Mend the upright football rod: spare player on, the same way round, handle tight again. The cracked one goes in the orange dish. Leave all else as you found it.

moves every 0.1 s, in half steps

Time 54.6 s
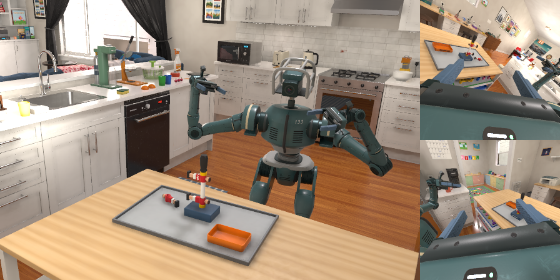C518 R508594727548508412415479452110e483665782 L618610662405507471470467590110e712668683

hold
R500496500 L500496500
R500486500e500486500 L500486500e500486500
R500474500e502474499 L500474500e501474502
R500462500e500462497 L500462500e501460502
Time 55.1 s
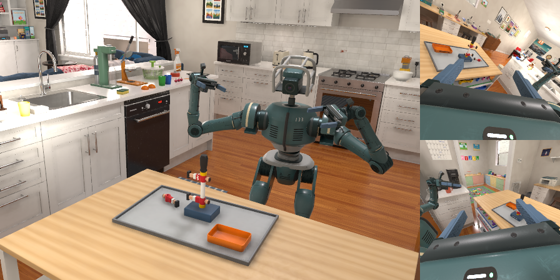C518 R508590727548508412415479452110e483662783 L618606662405507471470467590110e712665683

R500452500e498452504 L500452500e498454497
R500444500e497444507 L500444500e497448492
R501450502e498450504 L500450500e498452497
R500458500e500458500 L500458500e500458500
R499460498e500460500 L500458500e501458502
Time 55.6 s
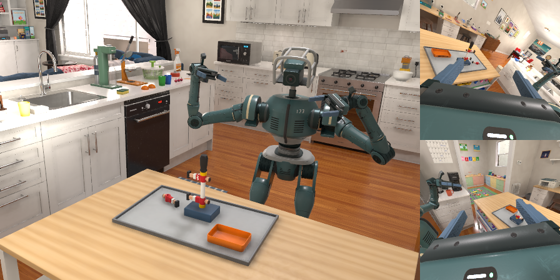C518 R508577727548508413415479452110e482649784 L618593662405507471470467589110e712652682

R500458500e500458500 L500458500e501458502
R500456500e500458500 L500458500e501458502
R500458500e500458497 L500458500e501458502
R500458500e500458497 L500458500e500458500
R500456500e500458500 L500458500e500458500
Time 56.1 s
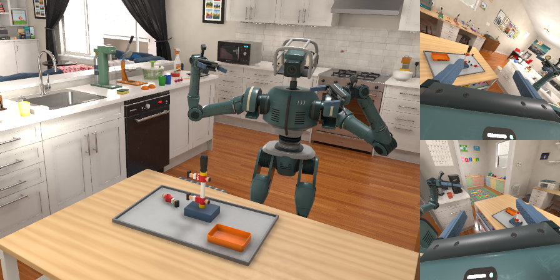C518 R508566727548508412415479452110e482637783 L617581662405507471470467590110e712641682

R500456500e500456503 L500456500e500456500
R500458500e500458500 L500458500e500458500
R500462500e500462497 L500460500e501460502
R500470500e503472493 L500470500e502468506
R500482500e503482493 L500482500e503480508
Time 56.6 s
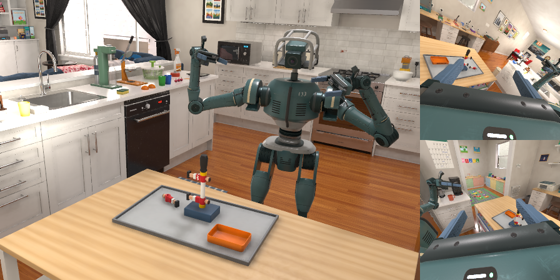C518 R508556727548508412415479452110e483627783 L618572662405507471470467589110e712630683

hold
hold
hold
hold
hold
B501500498
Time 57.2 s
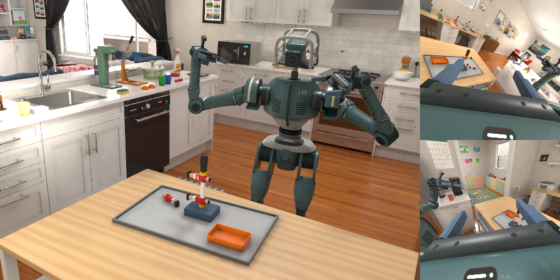C518 R508556727548508412415479452110e483626782 L618572662405507471470467590110e712630683

B507498490
B515496478
B523493465
B530490454
B537488444
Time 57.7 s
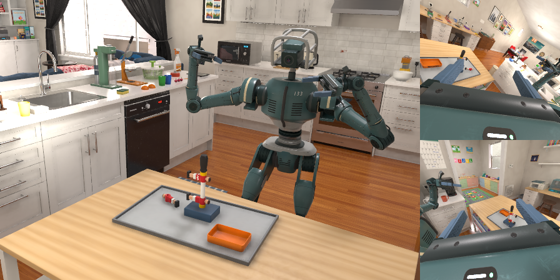C518 R499556730539508408411479460110e479626788 L602571655402507480478467592110e698630667

B543486436
B547484428
B550483424
B551482421
B551482421
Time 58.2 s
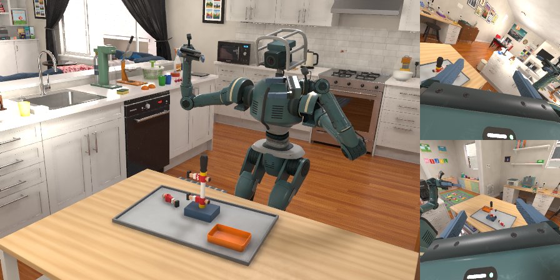C518 R475556742514508401403479485110e471626803 L554572643400507506503467594110e650630630

B550483423
B549483425
B545485430
B540487439
B534489447
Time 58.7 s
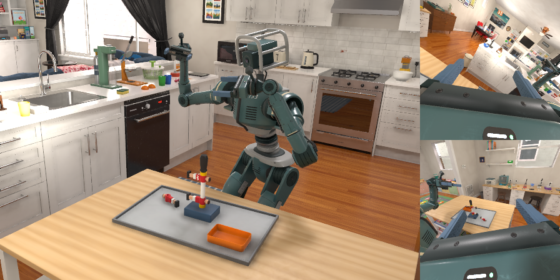C518 R455556761487508401403479511110e467626820 L505572644406507532528467590110e594630606

B527491459
B520494469
B512497482
hold
hold
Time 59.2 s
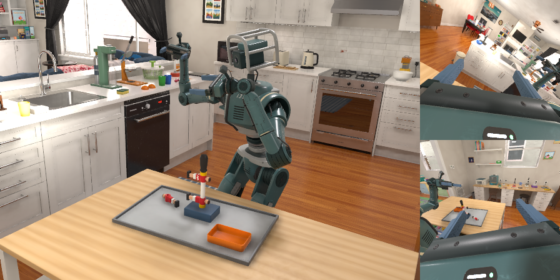C518 R448556769478508403404479520110e466626827 L487572647409507541537467587110e572630601

hold
hold
hold
L501508492483502497460
L503516483462504495460
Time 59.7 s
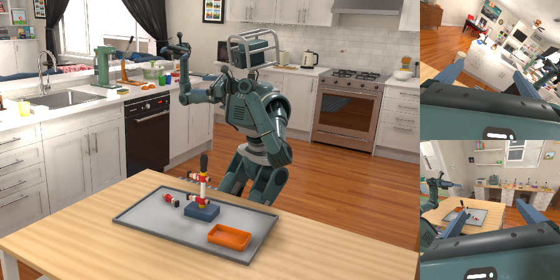C518 R449556769478508403404479520110e467626827 L488572647409510541537471588109e573629601

L504524472438510493460
L506534464420516491460
L507538458411524490460
L508540457407532488468
L510540456409540487500
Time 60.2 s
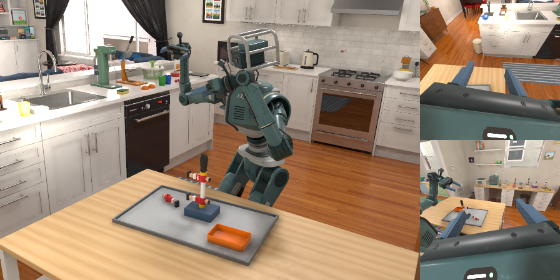C518 R449556769478508403404479520110e467626827 L489581637418544537553530580064e572619598

L512540455413546486500
L512540455417554484500
L512540455420558481500e492452496
L513542449426564479500e515436494
Re498500497 L516546444432568478500e525432497
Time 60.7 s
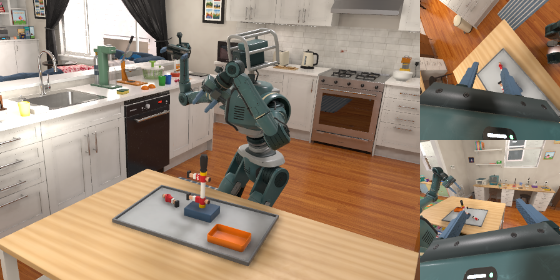C518 R449556769478508403404479520110e466626827 L492592625445579525583555508050e569607598

L516554437440574475500e523438501
L516564427445578471500e517448503
L517572418452582471500e508456504
L518580413457584467500e506460505
L520582414465580466500e494472505
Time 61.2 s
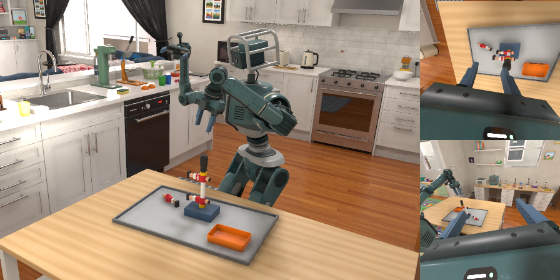C518 R449556769478508403404479520110e466626827 L497609605481598509569520430050e573594598

L515578422474572467500e485484503
L510568449484548477500e493500500
L504550478493522490500e502506499
L502528496
hold
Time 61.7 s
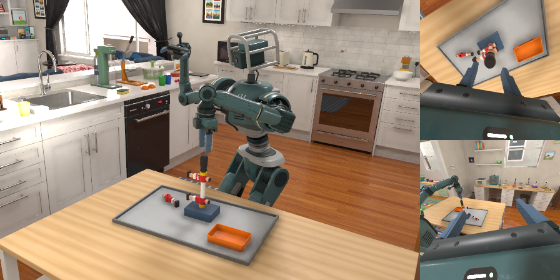C518 R449556769478508403404479520110e466626827 L499624593500600500540500408050e571593598

hold
hold
L497520500499500498500
L494540499498500497500
L494560499
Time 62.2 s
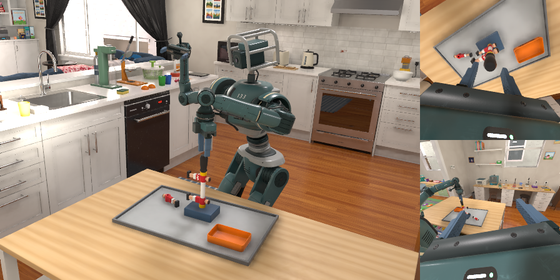C518 R449556769478508403404479520110e466626827 L499629593501600499540499408050e571594598

L497566500
L499556498
L500538500500500500472
L500520500
hold
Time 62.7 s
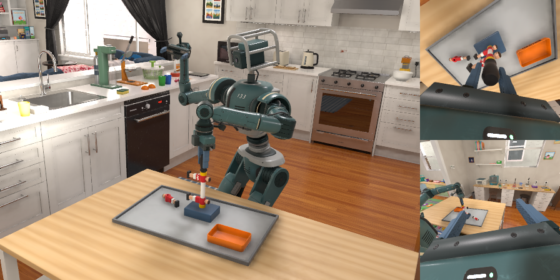C518 R449556769478508403404479520110e466626827 L498640593501600499540498408032e572598598

hold
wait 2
L500500500500498500500
L500500500500482500500
L500502500500468500500
L500502500500474500500
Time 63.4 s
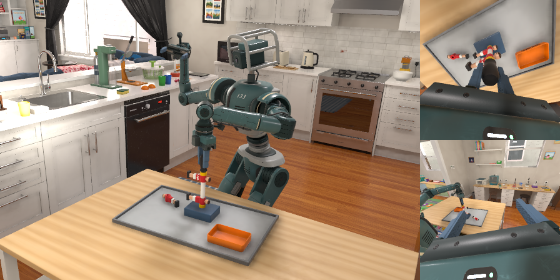C518 R449556769478508403404479520110e466626827 L499640593501600499550498413030e573598598

hold
hold
L498502501500472500500
L500502500500440500500
L500502503500412500500
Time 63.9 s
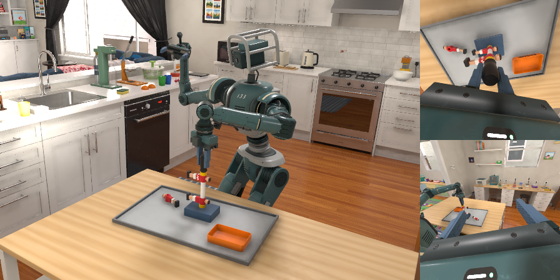C518 R449556769478508403404479520110e466626827 L499640593501600499570498428030e572599598

L500502503500396500500e503496500
L500502503500386500500
L498502504500386500500
L497502502500386500500
L495502504500386500500
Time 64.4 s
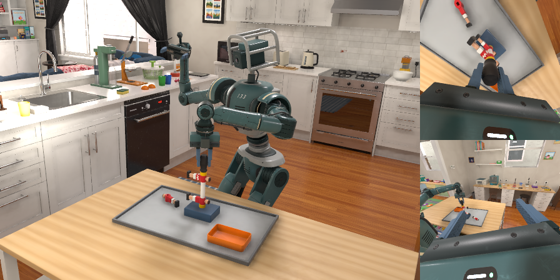C518 R449556769478508403404479520110e466626827 L499640593502600499598499519030e573598598

L495502504500384500500e496492501
L495502504500384500500
L494502502500386500500
L494502502500386500500
L493500500500384500500
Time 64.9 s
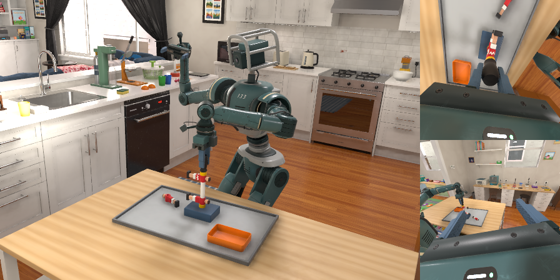C518 R449556769478508403404479520110e466626827 L499640593502600499533500594030e573598598

L493500500500384500500
L493500500500384500500e496492501
L493500500499384498500
L492500499499386498500
L493500497499384498500
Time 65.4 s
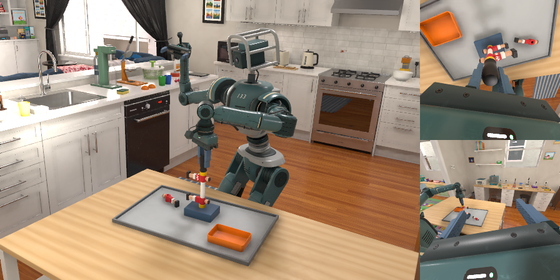C518 R449556769478508403404479520110e466626827 L499640594502600500435501576030e573597598

L493500497497386500500
L494500499497384500500
L495500496497384500500e498492501
L495500496499384498500
L496500495499384498500
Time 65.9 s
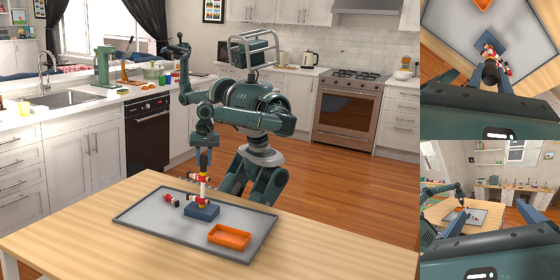C518 R449556769478508403404479520110e466626827 L499640594501600500402501482030e573596598

L498500497500384500500
L498500497500384500500
L499500496500388500500e498490501
L499500496500408500500
L500500497500432500500
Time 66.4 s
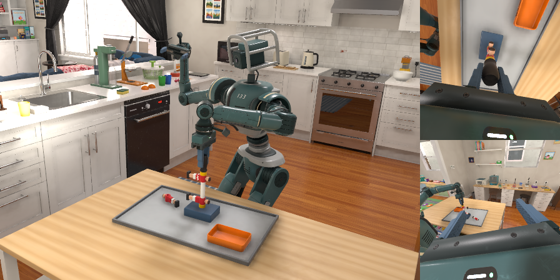C518 R449556769478508403404479520110e466626827 L498640594501600499459499409030e573595598

L500500497500462500500
hold
hold
hold
L500500497502500499510
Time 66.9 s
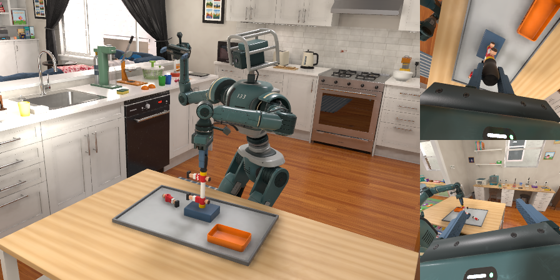C518 R449556769478508403404479520110e466626827 L498640593501600499475499403030e573595598

L500500497502500499509
hold
hold
L498498501500520500500
L500498500500556500500
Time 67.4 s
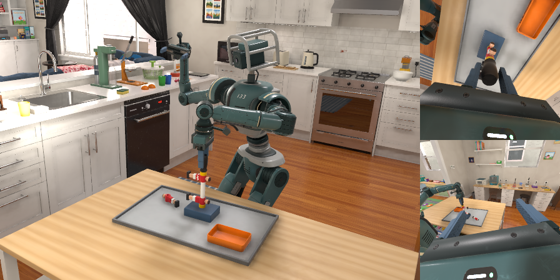C518 R449556769478508403404479520110e466626827 L498640593502600499465500406039e573595598

L500500500500588500500
L500502500500606500500
L501500502501612502500
L501500502501614502500
L500500500500614500500e500498500
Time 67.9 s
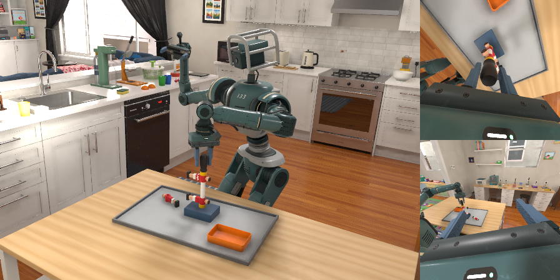C518 R449556769478508403404479520110e466626827 L499640593501600500403501476039e573597598

L500500500498616501500
L500500500498616501500
L500500500500614500500
L500500500500616500500
L500500500500616500500e503498500
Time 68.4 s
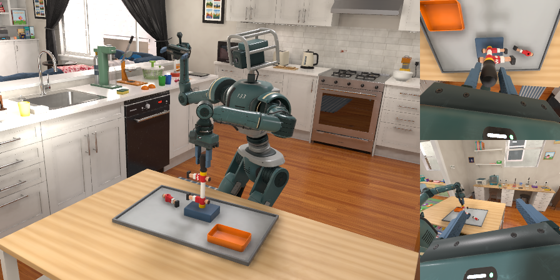C518 R449556769478508403404479520110e466626827 L498640593501600499431501572039e573597598

L500500500500614500500
L500498500500616500500
L500500500500616500500
L500500500500614500500
L500500500502614499500
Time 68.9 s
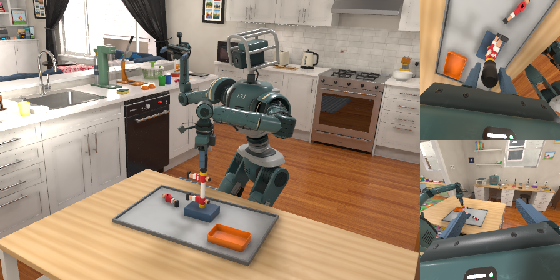C518 R449556769478508403404479520110e466626827 L499640593502600499528501596039e573598598

L500500500502616499500e498494501
L500500500500616500500
L500500500501614502500
L500500500501616502500
L499500498500616500500
